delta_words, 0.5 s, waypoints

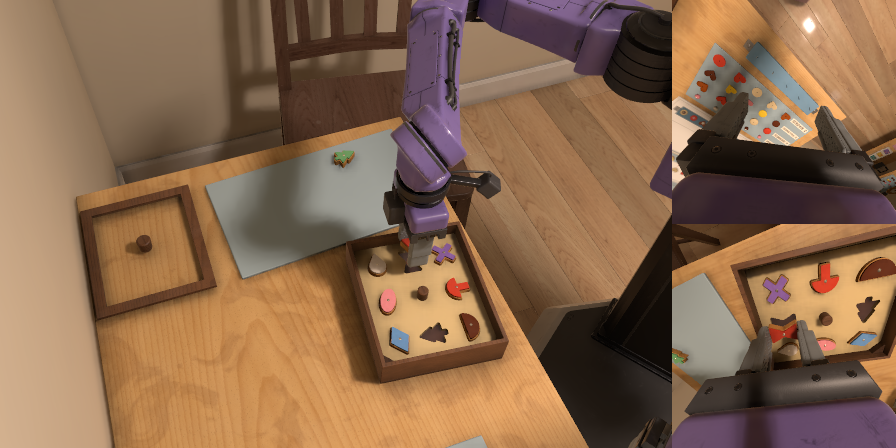R 112 819 585, 0 100 0, 21 0 -98, 37. L 319 666 187, 0 100 0, 80 0 -59, 94. Base. Camera 1694, 0 80 61, 100 0 0

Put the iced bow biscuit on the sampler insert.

R left 1 down 26 tipaway 0 close 5 L right 0 B500500500
